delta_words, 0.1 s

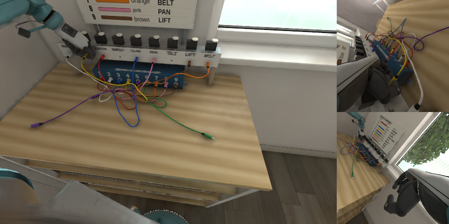R 401 192 105, -15 96 24, -26 -27 93, 10, tips 17 29 106, 18 65 107, 6 44 74. L -345 336 549, -13 94 30, -97 -19 17, 2, tips 19 -35 106, 19 -58 109, 7 -45 63. Base. Camera 447, 0 79 61, 100 0 0

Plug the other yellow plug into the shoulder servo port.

R right 0 open 1t500500500i500500500m500500500 L left 3 up 11 near 10 ccw 2 open 3t500503500i499498500m500500501 B500500500
